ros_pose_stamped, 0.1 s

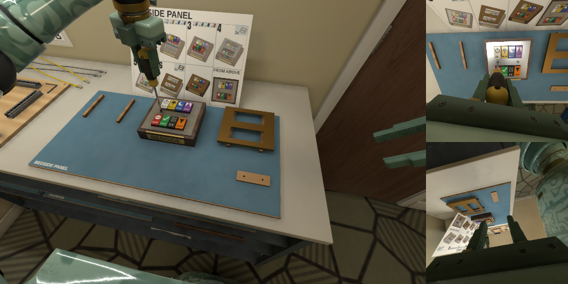R 397 -236 221, 0 71 -71, -100 -1 -1, 44. L 562 272 208, 0 3 -100, -25 -97 -3, 33. Base. Head 12 52. Camera 156 15 474, 60 13 -79, 21 -98 0
right_pose: {position: {x: 0.3973, y: -0.2365, z: 0.2207}, orientation: {x: -0.657, y: 0.650, z: 0.267, w: 0.274}}
right_gripper: {position: 0.0435}
left_pose: {position: {x: 0.5616, y: 0.2717, z: 0.2085}, orientation: {x: -0.992, y: 0.126, z: 0.004, w: 0.013}}
left_gripper: {position: 0.0328}
base: {forward: 0.0000, left: 0.0000, turn_left: 0.000}
head: {pan: 0.208, tilt: 0.908}

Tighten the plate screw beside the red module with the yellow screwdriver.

right_pose: {position: {x: 0.3977, y: -0.2363, z: 0.2206}, orientation: {x: -0.657, y: 0.650, z: 0.267, w: 0.274}}
left_pose: {position: {x: 0.5614, y: 0.2707, z: 0.2139}, orientation: {x: -0.994, y: 0.108, z: 0.001, w: 0.005}}
left_gripper: {position: 0.0200}
base: {forward: 0.0000, left: -0.0001, turn_left: 0.000}
